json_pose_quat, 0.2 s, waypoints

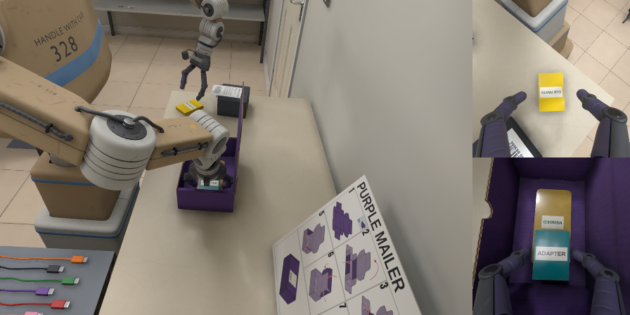R 399 -55 35, -1 42 -91, 100 1 0, 66, tips 0 -42 146, 0 41 146. L 283 383 75, -30 -30 -91, -71 71 0, 83, tips 0 50 146, 0 -49 147. Base. Camera 460 -692 702, 1 75 -66, 100 4 6
{"right": {"position": [0.399, -0.055, 0.035], "rotation": [0.152, -0.686, -0.695, -0.150], "gripper": 0.066, "thumb": [0.000, -0.042, 0.146], "index": [0.000, 0.041, 0.146]}, "left": {"position": [0.283, 0.383, 0.075], "rotation": [0.201, 0.372, -0.902, 0.083], "gripper": 0.083, "thumb": [0.000, 0.050, 0.146], "index": [0.000, -0.049, 0.147]}, "base": [0.000, 0.000, 0.000]}

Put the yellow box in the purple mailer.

{"right": {"position": [0.399, -0.055, 0.045], "gripper": 0.067, "thumb": [0.000, -0.043, 0.146], "index": [0.000, 0.042, 0.146]}, "left": {"gripper": 0.084, "index": [0.000, -0.050, 0.147]}}
